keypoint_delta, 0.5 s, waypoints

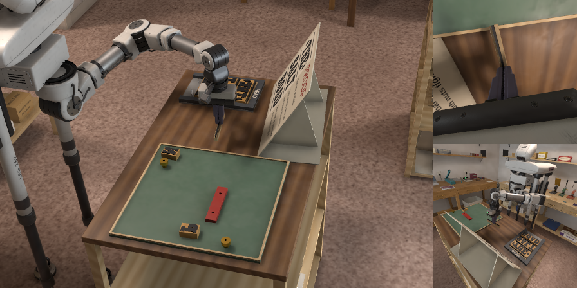R -45 1140 1592, 1 100 -1, -98 1 18, 2. Base. Camera 1226, -3 61 79, 100 5 0

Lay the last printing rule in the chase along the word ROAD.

R461502660494499501503499501
